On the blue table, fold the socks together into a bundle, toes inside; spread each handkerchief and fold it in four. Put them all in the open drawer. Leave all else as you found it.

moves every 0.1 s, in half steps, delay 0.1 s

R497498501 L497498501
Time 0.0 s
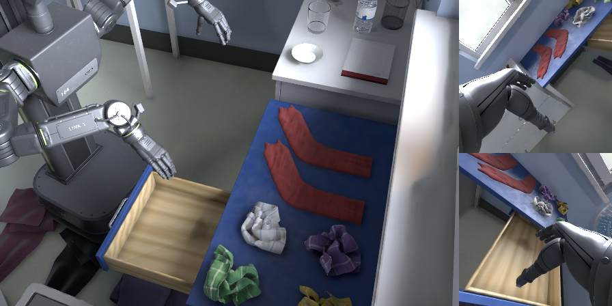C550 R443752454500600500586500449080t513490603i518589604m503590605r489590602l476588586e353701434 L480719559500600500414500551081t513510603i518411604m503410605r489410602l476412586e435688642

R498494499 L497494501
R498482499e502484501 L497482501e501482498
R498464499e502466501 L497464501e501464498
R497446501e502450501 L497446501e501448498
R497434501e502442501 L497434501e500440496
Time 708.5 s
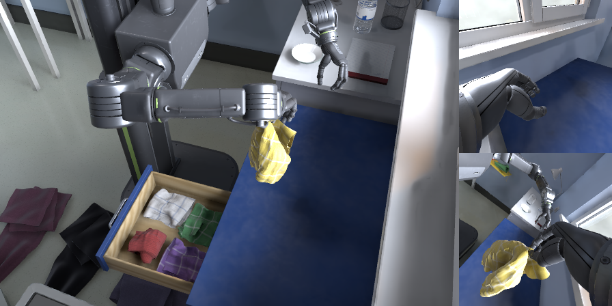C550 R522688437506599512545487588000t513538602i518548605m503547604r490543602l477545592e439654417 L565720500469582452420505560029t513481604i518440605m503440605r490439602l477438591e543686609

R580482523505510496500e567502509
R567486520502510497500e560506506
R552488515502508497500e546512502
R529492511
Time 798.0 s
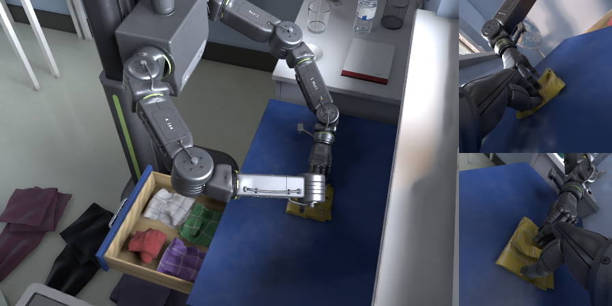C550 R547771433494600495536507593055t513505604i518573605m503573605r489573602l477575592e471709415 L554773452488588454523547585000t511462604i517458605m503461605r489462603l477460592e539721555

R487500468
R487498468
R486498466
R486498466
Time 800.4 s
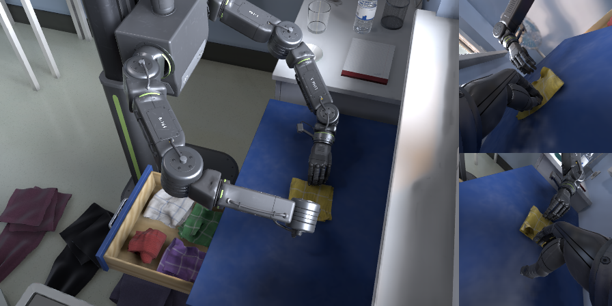C550 R539764411494600494536507593055t513505604i518573605m503573605r489574602l477575592e466704412 L554773452488588454523547585000t511462604i517458605m503461606r489462603l477460592e539721555

R509474536503500495500t500512500i500488500m500488500r500488500l500490500
R512474550506500494500t500512500i500489500m500489500r500489500
R517478560506500494500t500505500i500498500m500499500r500494500l499496499
R518482565506500494500t500499500i500498500m500499500r500498500l500501500
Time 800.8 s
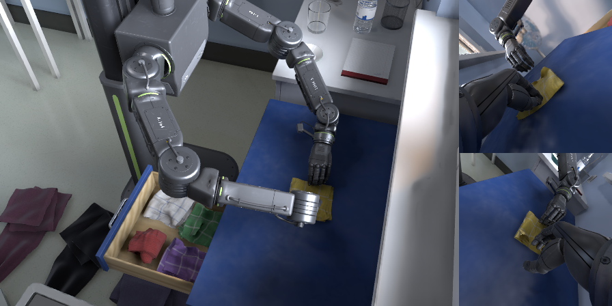C550 R540761416497600496536504593031t513517605i518561605m503561605r489562602l477564592e465703411 L554773452488588454523547585000t511462604i517458605m503461606r489462603l477460592e539721555

R520488566505500496500t500499500r500499500l500498500
R518492565505500496500t500507498i500494499m500496499
R516494557t500502500i500498500m500498500l500499500
R513496543t500504500i500498500l500499500
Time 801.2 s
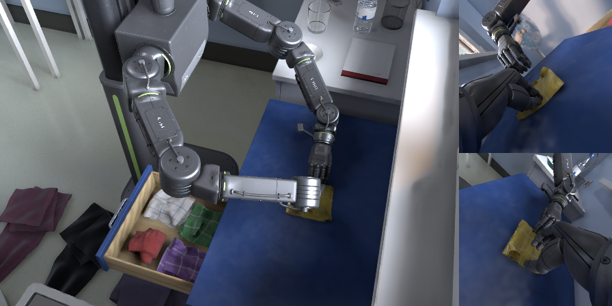C550 R544759427499600499536501593027t513519604i518559605m503561605r489560602l477562592e465704411 L554773452488588454523547585000t511462604i517458605m503461606r489462603l477460592e539721555

R508498526t500510498i500495499m500497499
R503498514t500502500i500499500m500499500
Rt500498500i500502500
hold
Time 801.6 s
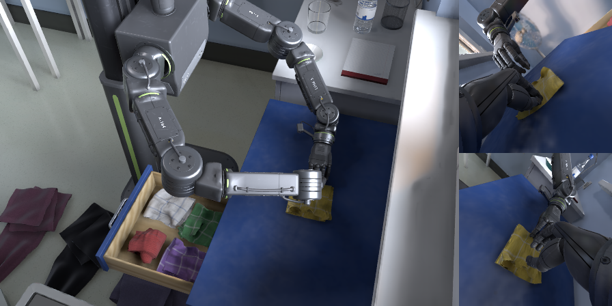C550 R545759431500600500536500593019t513525603i518556605m503559605r489560602l477562592e466704412 L554773452488588454523547585000t511462604i517458605m503461606r489462603l477460592e539721555

hold
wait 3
R500500500
Re506494501
hold
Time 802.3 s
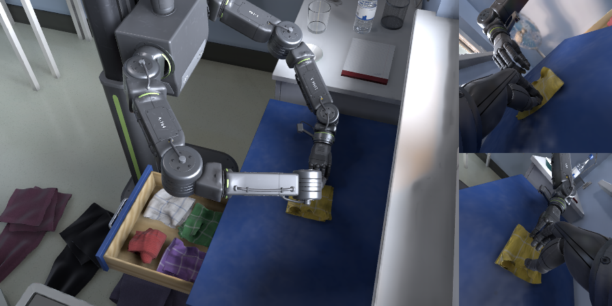C550 R545759431500600500536500593026t513520604i518559605m503559605r489560602l477562592e466704412 L554773452488588454523547585000t511462604i517458605m503461606r489462603l477460592e539721555

hold
hold
hold
R500500504500498500500t500498500i500501500m500502500r500501500l500501500 L500488507t504483492
R501500506 L502470515503502499500t503491495i500507497m501499498r499495500l499496500
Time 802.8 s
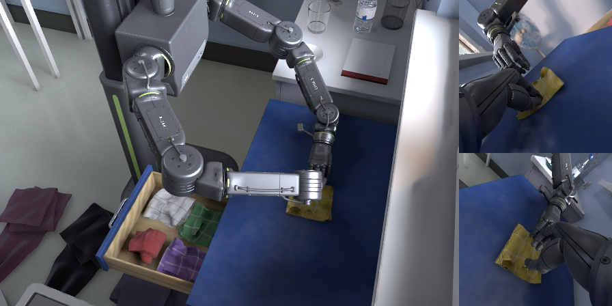C550 R545759431500600500536500593026t513520604i518559605m503559605r489560602l477562592e467703412 L554773452488588454523547585000t511462604i517458605m503461606r489462603l477460592e539721555

R503502511500496500500m500501500 L506448525504506498500t502507500i501493501m500489501r499488501l498486501
R507504516 L509432536506510499500t502518501i501484501m500482500r500481500l499478501
R508506521501496498500 L508426547506516499500t501519501i501484500m500486500r500486500l500482500
R511506523 L506426555506520499500m500488499r501492499l502491499
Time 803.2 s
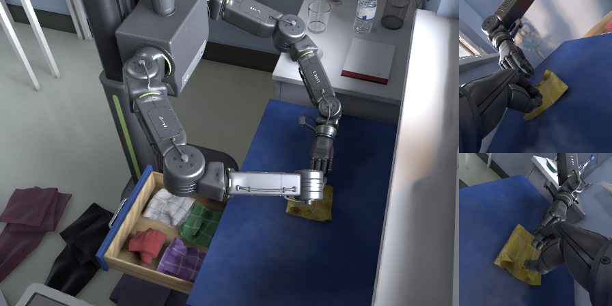C550 R546759432500600500535500594029t513518604i518560605m503561605r489561602l477563592e468703412 L555767455487589456526546585002t512467603i517452606m503452606r488451603l475449593e542715559

R512508526500496500500 L503430560506526499500t500507500i500494499r501494499l502496499
R512508526500496500500 L500434566506530499500m500496500
R514510527 L497436566504532498500
R512510526500496500500 L494436567504534498500
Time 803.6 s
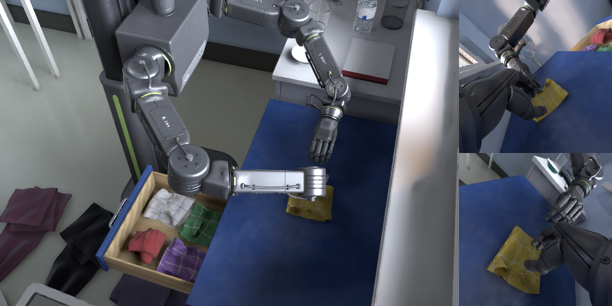C550 R548761436500600500533500594029t513518604i518560605m503561605r489561602l477563592e470705414 L556755464483591461537543583028t513481604i518440605m503440605r490441602l477438592e546706565

R510512525 L489434564506536499500
R510512522500496500500 L487432563506538499500
R508514521 L484432561507538497500
R507514519500496500500 L482434557505540496500
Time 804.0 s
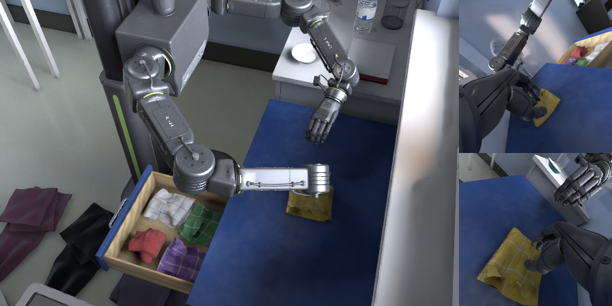C550 R550763440500600501531500595029t513518604i518560605m503561605r489561602l477563592e473706415 L554745475477592467553540575029t513482604i518440605m503440605r490440602l477438592e548700570

R507514519 L476436554505540496500
R507512516498496499500 L475440548505538496500
R504512512 L478452540505532496500
R502508508 L481464531504524498500
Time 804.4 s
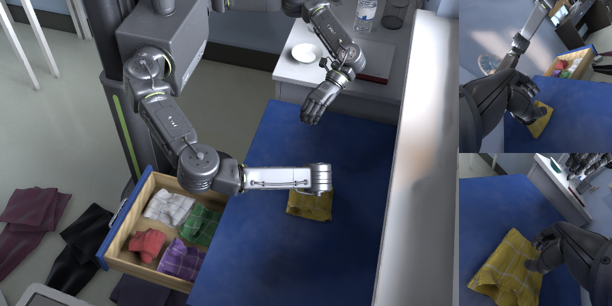C550 R552766442500600501529500596029t513518604i518560605m503561605r489561602l477563592e475707417 L551734483474593475569536563029t513482604i518440605m503440605r490440602l477438592e548693573

R501504506500498500500 L488478519504516498500
hold
hold
hold
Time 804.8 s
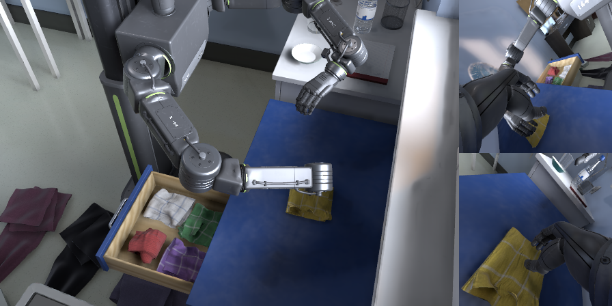C550 R552767443500600500528500596029t513518604i518560605m503561605r489561602l477563592e476708417 L549730487473594480576534556029t513482604i518440605m503440605r490440602l477438592e548690573

hold
R498504503
R498510503
R498520503
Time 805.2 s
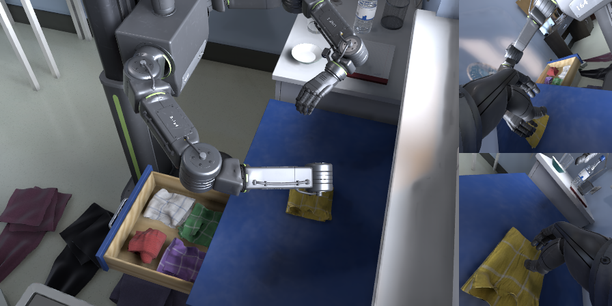C550 R552767443500600500528500596029t513518604i518560605m503561605r489561602l477563592e476708418 L549730487473594480576534555029t513482604i518440605m503440605r490440602l477438592e548690573

R499524502
R499522502
R498518503
R498510503
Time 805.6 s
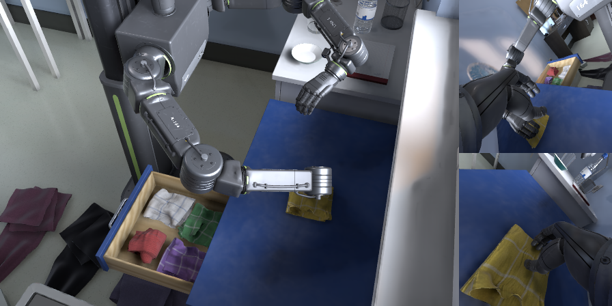C550 R552771443500600500528500596029t513518604i518560605m503561605r489561602l477563592e477710418 L549730487473594480576534555029t513482604i518440605m503440605r490440602l477438592e548690573

hold
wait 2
R499500502
R499502502
R499504502
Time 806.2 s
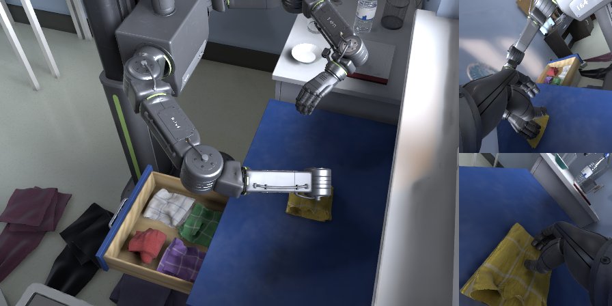C550 R552772443500600500528500596029t513518604i518560605m503561605r489561602l477563592e477711418 L549730487473594480576534555029t513482604i518440605m503440605r490440602l477438592e548690573

R499506502
R499506502
R499508502
Rt500500501
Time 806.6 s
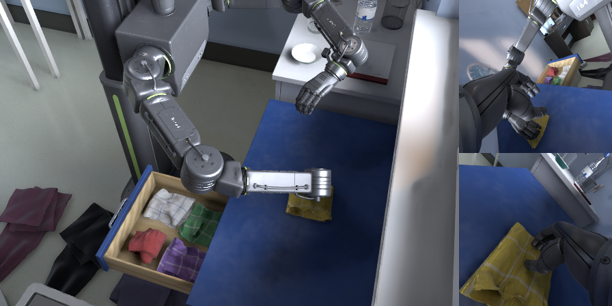C550 R552773443500600500528500596029t513518604i518560605m503560605r489561602l477563592e477711419 L549730487473594480576534555029t513482604i518440605m503440605r490440602l477438592e548690573

R499506502498500499500
Ri500501501m500501501
hold
Rt499500500
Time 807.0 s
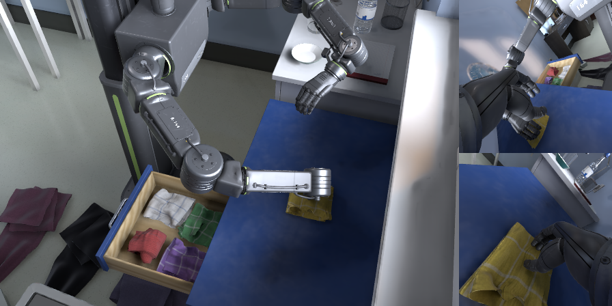C550 R552773444500600500528500596029t513518605i518560605m503560605r489561602l477563592e477711419 L549730487473594480576534555029t513482604i518440605m503440605r490440602l477438592e548690572

hold
R497508501i500502500 L499498502
Rm500502500
Rt499504500i500497500m500498500r500497500l500498500
R497506501t500505500i500496500m500495500r500495500l500496500
Rt500505500i500495500r500494500
Rt500506500i500495500m500495500r500494500l500495500
Rt500506500i500495500m500495500r500494500l500495500
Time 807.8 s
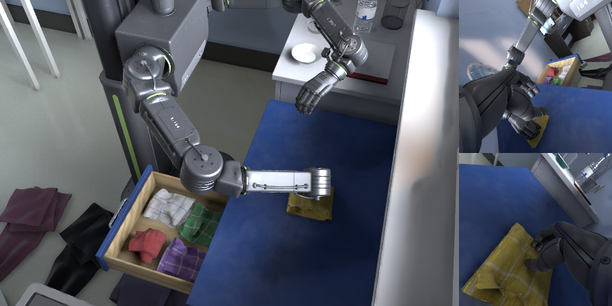C550 R552773444501600500528500596024t513520605i518557605m503557605r489557602l477560592e477711419 L549730488473594480576534555029t513482604i518440605m503440605r490440602l477438592e548690573

R497504501i500494500m500495500r500494500l500495500
Rt500507500i500494500m500495500r500494500l500494500
R498506499t500508500i500493500m500495500r500494500l500494500
Rt500508499i500492499m500495500r500494500l500494500
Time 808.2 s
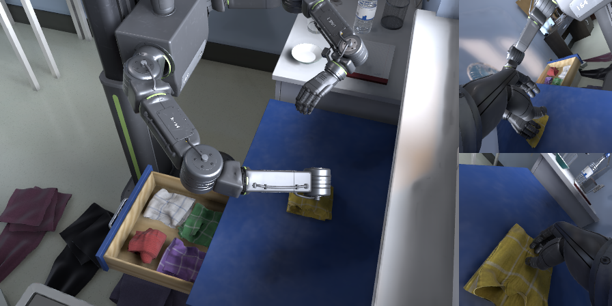C550 R552773444501600500528500596015t512524605i518554606m503551605r489550602l477554592e477711419 L549730488473594480576534555029t513482604i518440605m503440605r490440602l477438592e548690573

Rt500509499i500495499m500495500r500494500l500494500
R497506501t500508499i500497499m500495500r500494500l500494500
Rm500495500r500494499l500494500
Rt500507500m500494500l501494499
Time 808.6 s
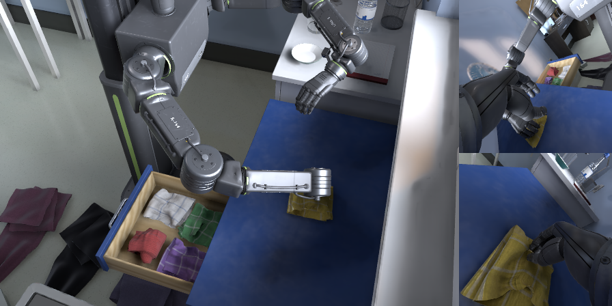C550 R553773444501600500528500596003t512531605i518550606m503545606r489543603l476546592e477711419 L549730488473594480576534555029t513482604i518440605m503440605r490440602l477438592e548690573

Rt501507499m500494499
Rt501507499i500498499m500496499r501500500
Rt501513496i499492498m501494498r500499500l500499500
Rt502521492i499488496m501492496
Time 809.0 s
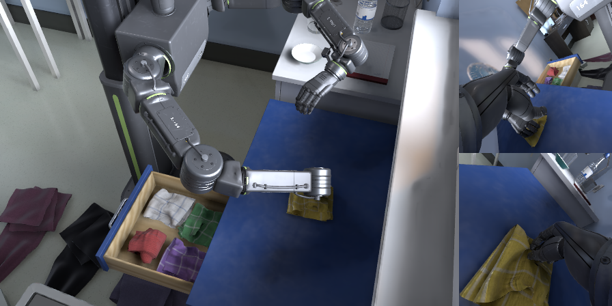C550 R553773444501600500528500596000t512534606i518549606m503542606r489539602l477541591e477711419 L549730488473594480576534555029t513482604i518440605m503440605r490440602l477438592e548690573

Rt503527489i499486495m501491496
Ri499487495
R497506498
hold
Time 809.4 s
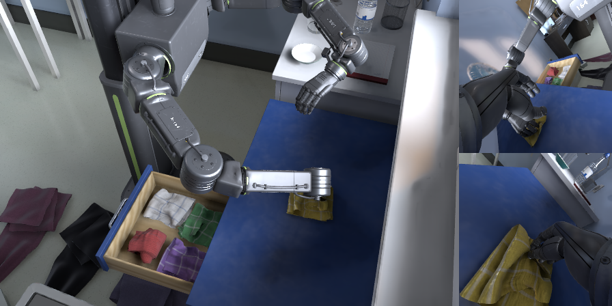C550 R553773444501600500528500596000t513536606i518547606m502542606r489538602l477540592e477711419 L549730487473594480576534555029t513482604i518440605m503440605r490440602l477438592e548690573

Rm502491496
hold
R497506498
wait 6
R497506498
hold
hold
R496506500
hold
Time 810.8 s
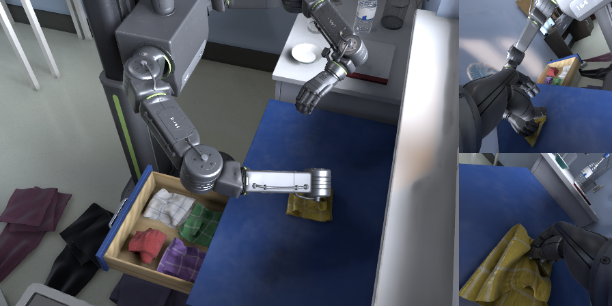C550 R552772443501600500528500596000t513536606i518547606m503542607r489538602l477540592e477711419 L549730488473594480576534555029t513482604i518440605m503440605r490440602l477438592e548690573

hold
R496498500
R497486498
R497472498501502503500
R496456495
R494448494
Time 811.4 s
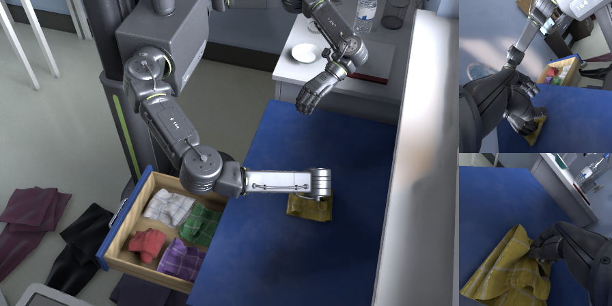C550 R552771443500600500528500596000t513537605i518547606m503542607r489538602l477540592e476710418 L549730487473594480576534555029t513482604i518440605m503440605r490440602l477438592e548690573

R493446493
R491446492
R487446490
R484448488
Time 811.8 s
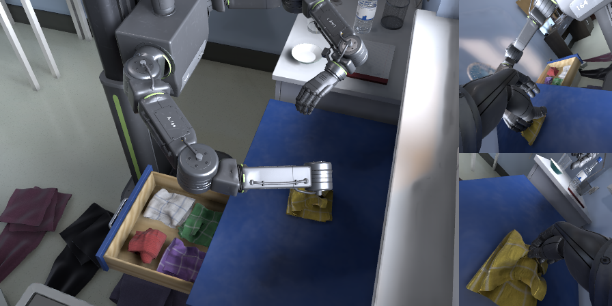C550 R551763441500600500529500596000t513537605i518547606m503542607r489538602l477540592e475707416 L549730487473594480576534555029t513482604i518440605m503440605r490440602l477438592e548690573

R481450488e486476489
R480450490e486474489
R477452491
R481460493
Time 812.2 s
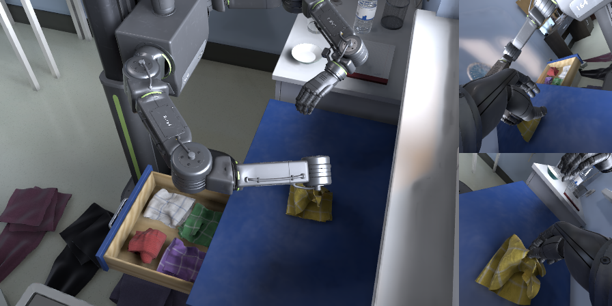C550 R549754439500600500529500596000t513537605i518547606m503542607r489538602l477540592e471703414 L549730487473594480576534555029t513482604i518440605m503440605r490440602l477438592e548690573

R484470492
R490482496
R494490499
hold
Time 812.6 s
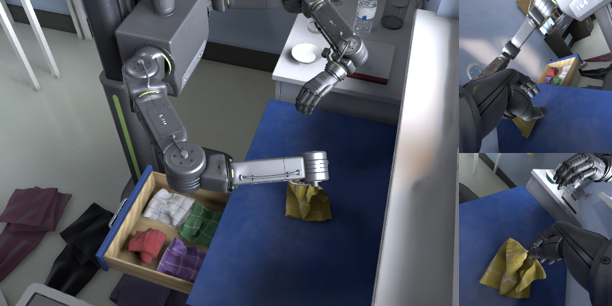C550 R546749438500600500529500596000t513537605i518547606m503542607r489538602l477540592e469701412 L549730487473594480576534555029t513482604i518440605m503440605r490440602l477438592e548690573

hold
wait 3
R497492501
R497484498501500498500
R494472494504502498500
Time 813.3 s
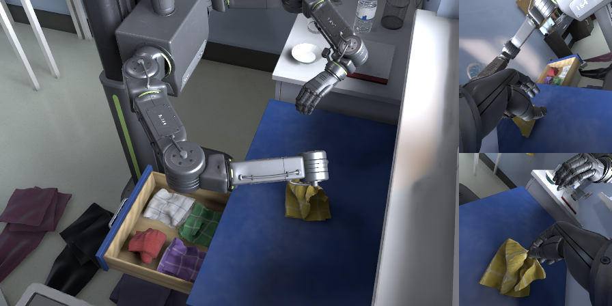C550 R546748437499600500529500596000t513537605i518547606m503542607r489538602l477540592e468700412 L549730487473594480576534555029t513482604i518440605m503440605r490440602l477438592e548690573

R491464492e493484496
R487460490506504499500e490476494
R484458488506504499500e484474492
R482462487507504497500
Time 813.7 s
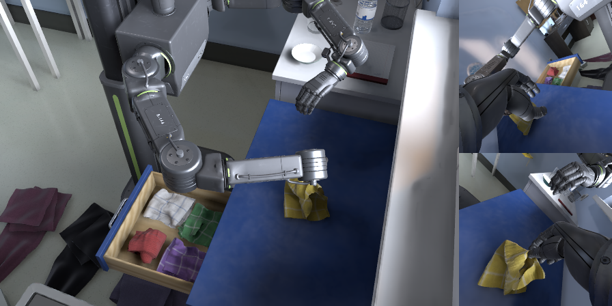C550 R545744436501600502530498595000t513537605i518547606m503542607r489538602l477540592e467698411 L549730487473594480576534555029t513482604i518440605m503440605r490440602l477438592e548690573

R480462487507504497500
R474464489507504497500
R470466491506504499500
R468470492506504499500
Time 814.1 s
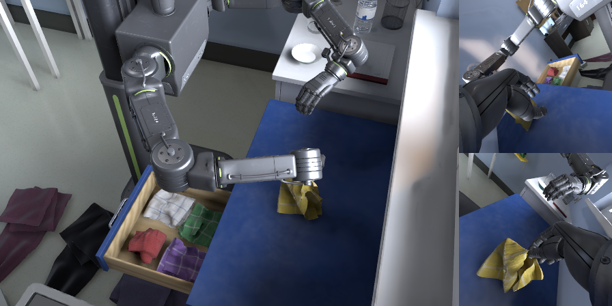C550 R542738434502600506532494595000t513537605i518547606m503542607r489538602l477540592e462696410 L549730487473594480576534555029t513482604i518440605m503440605r490440602l477438592e548690573

R465472495506502499500
R470478496
R476484497503502499500
R484490499
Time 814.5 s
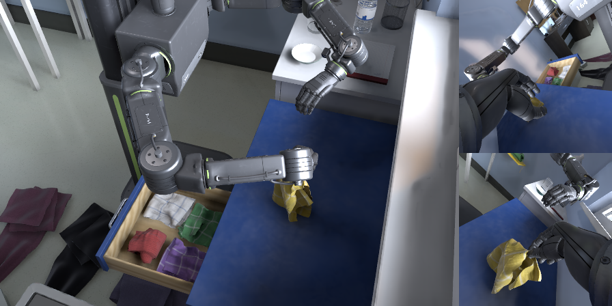C550 R537733432503600509533491594000t513537605i518547606m503542607r489538602l477540592e456695408 L549730487473594480576534555029t513482604i518440605m503440605r490440602l477438592e548690573

hold
hold
hold
hold
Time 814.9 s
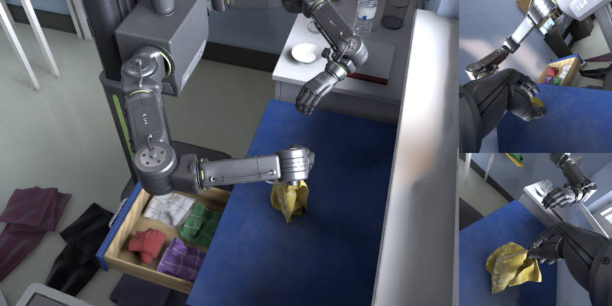C550 R535732432504599510534490593000t513537605i518547606m503542607r489538602l477540592e454695407 L549730487473594480576534555029t513482604i518440605m503440605r490440602l477438592e548690573

hold
hold
hold
hold
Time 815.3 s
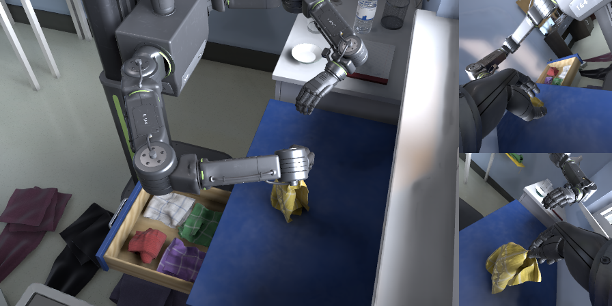C550 R535732432503599510534490593000t513537605i518547606m503542607r489538602l477540592e454695407 L549730487473594480576534555029t513482604i518440605m503440605r490440602l477438592e548690573

hold
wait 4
R501484503501502498500 L501494503493494503500t500501500i500499500m500498500r500498500l500499500
R500466504501504498500 L502490504488488504500
R501442506504508498500 L505482508480480506500
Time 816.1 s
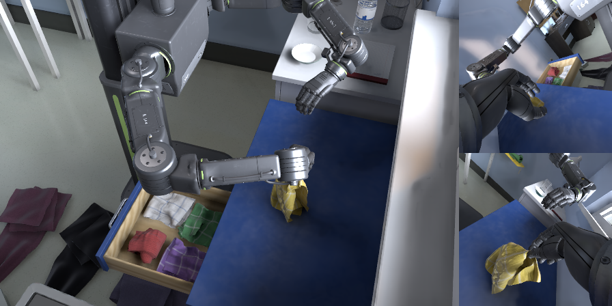C550 R535731432504599510535489593000t513537605i518547606m503542607r489538602l477540592e454695407 L549729487472594479575535556030t513482604i518439605m503439605r490439602l477437592e548690573

R500424507504512498500 L506476509476476509500
R500414507506514499500e497472501 L508472510472472511500
R502408508506514499500e499470502 L509472508471470513500
R502406508506516499500e501466503 L510472506473468514500
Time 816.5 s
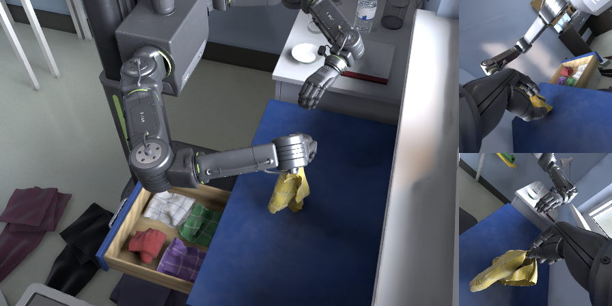C550 R535719433506599512540487591000t513537605i518547606m503542607r489538602l477540592e453692407 L550726487472588463565546560031t513483604i518439605m503438605r490438602l477437592e549692581

R502406508505516496500 L510472506472468515500
R500406507505518496500 L509474505473468517500
R500406507505518496500 L509474505474470519500
R500408507504520498500 L507476504476470520500
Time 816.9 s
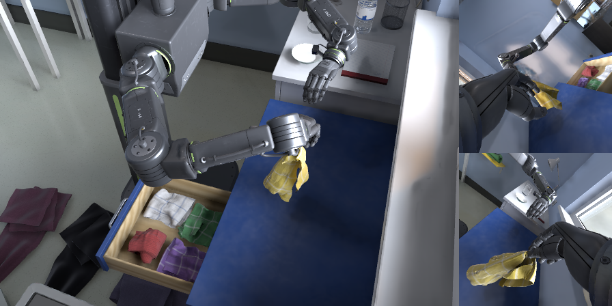C550 R536704434509599514548484586000t513537605i518547606m503542607r489538602l477540592e453687408 L552721487473579445549561562031t513483604i518439605m503438605r490438602l477437592e548697591

R502412508504520498500 L507476504479470522500
R502418508504522498500 L507478504482470526500
R500426507503524499500e501466506 L507482504483470527500
R500432507503524499500e491460506 L506484501487470529500
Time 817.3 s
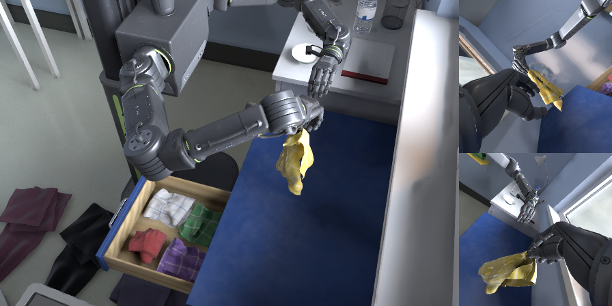C550 R537690435511598515558481579000t514537605i518547606m503542607r489538602l477540592e453682408 L554717487474568432530573561031t513483604i518439605m503438605r490438602l477437592e547702598

R500436507501526498500 L504486500488472530500
R500440507501526498500 L504488500491474534500
R499442506500526500500 L506490499492476535500
R499444506500526500500 L504490498495480539500
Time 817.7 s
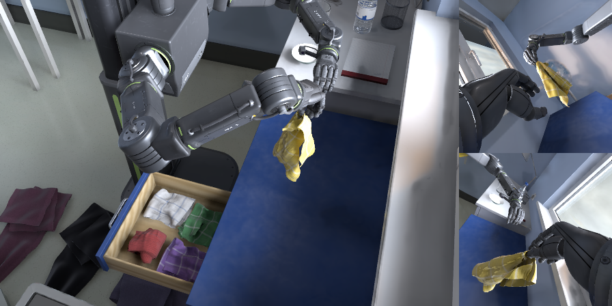C550 R537680435514598514569480570000t514537605i518547606m503542607r489538602l477540592e452677409 L555714487474559423506580560031t513483604i518439605m503438605r490438602l477437592e545707603

R499446506500528500500 L504490498496482537500
R500450507499528497500 L503490495498482538500
R500452507499526497500 L501492494499484539500
R500456507501526498500e495470509 L501492494501486540500
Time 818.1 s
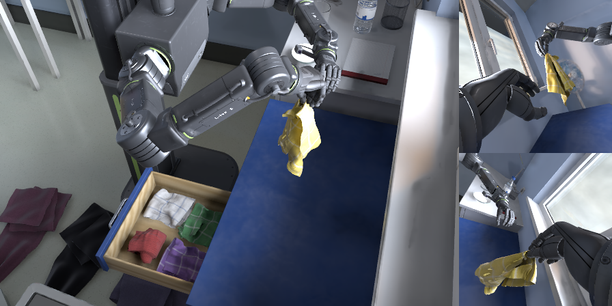C550 R537671436516598512579480558000t514537605i518547606m503542607r489538602l477540592e451673410 L556713486470551419482580558031t513483604i518439605m503438605r490438602l477437592e544710605

R500458504500526500500e491464511 L501492494501488540500
R500460504500526500500e491466511 L501492494503490542500
R500464504500526500500 L500494493503492542500
R500466504498524499500 L501494491503494542500
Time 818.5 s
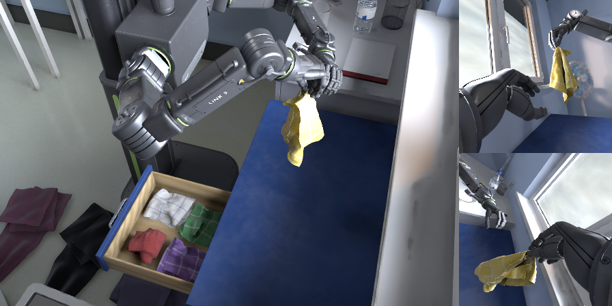C550 R538665436518598509587480546000t514537605i518547606m503542607r489538602l477540592e450668411 L556712485465545418460572556031t513483604i518439605m503438605r490438602l477437592e543711605

R499470506499524497500 L501496491503494542500
R497472505501524498500 L501496491505496541500
R497474505501524498500 L500496493505496541500
R498478503500522500500 L500496493505498541500
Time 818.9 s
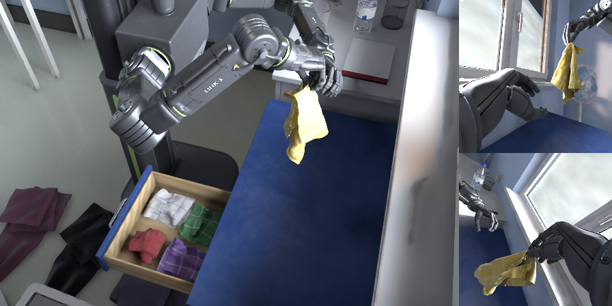C550 R538660437519598507592479534000t514537605i518547606m504542607r489538602l477540592e449665413 L556711483457537418443559557031t513483604i518439605m503438605r490438602l477437592e544710604

R500480504500522500500e494476510 L498496492505498541500
R500482504500522500500e491474511 L498496492505498541500
R498484503500522500500e488474512 L498498492506498539500
R498486503498522499500 L498498492506500539500
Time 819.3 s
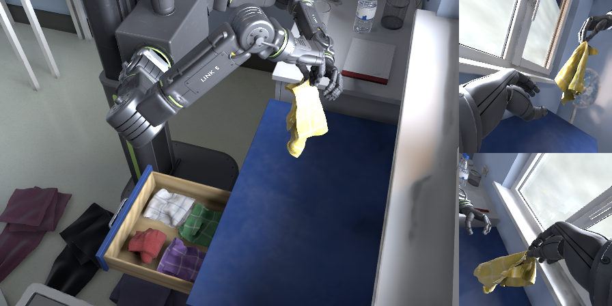C550 R538657437520598505595480522000t514537605i518547606m504542607r489538602l477540592e448661414 L556710481450529418430542558031t513483604i518439605m503438605r490438602l477437592e545707603

R498488503498520499500 L498498492506500539500
R500490504498520499500 L498500492505502541500
R498490503501520498500e495484509 L498500492505502541500
R498492503501520498500e492480509 L498500492506502539500
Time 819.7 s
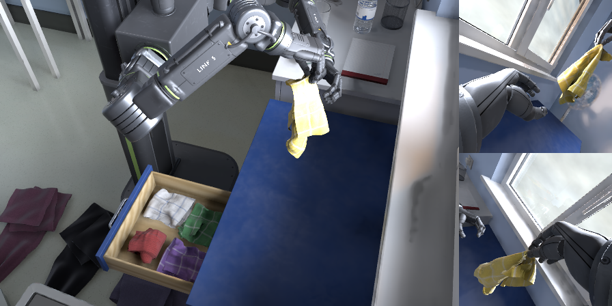C550 R538655437521598502597479510000t514537605i518547606m504542607r489538602l477540592e447658415 L556710480444520419423523559031t513483604i518439605m503438605r490438602l477437592e546704601

R498494503501520498500e489480510 L497500493507502537500
R498496503500516500500 L497498493506500532500
R499498502500512500500 L496500495505500526500
R499498502
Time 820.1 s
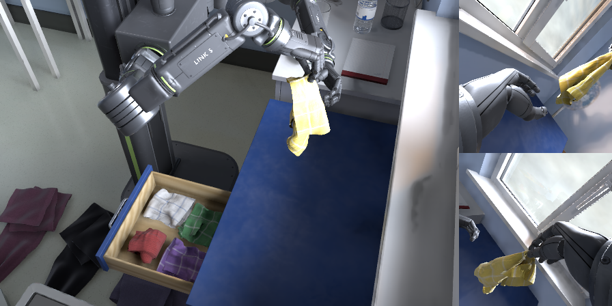C550 R538654437521598500598479500000t514537605i518547606m504542607r489538602l477540592e445656417 L555710478440511420420504560031t513483604i518439605m503438605r490438602l477437592e546699599

hold
hold
hold
hold
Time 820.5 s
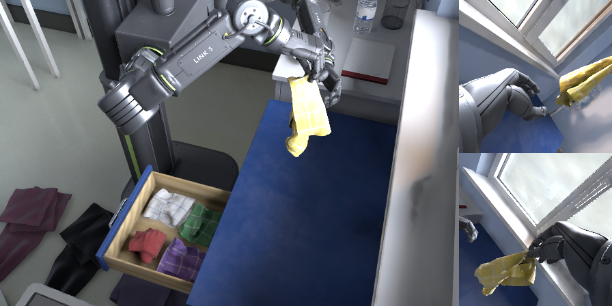C550 R538654437521598500598479498000t514537605i518547606m504542607r489538602l477540592e445655417 L555710478440508420420500560031t513483604i518439605m503438605r490438602l477437592e547698599

hold
hold
hold
hold
